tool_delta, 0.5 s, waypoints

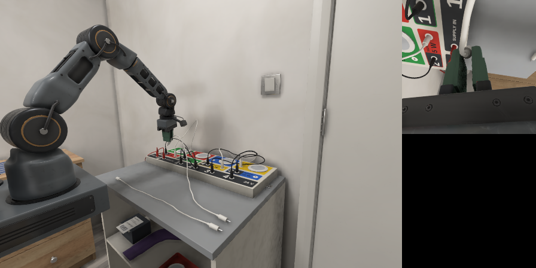R -170 185 902, -4 99 15, -39 12 -91, 11. Base. Camera 1140, -1 18 98, 100 3 0

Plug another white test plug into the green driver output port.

R586433505495563477489 B500500500
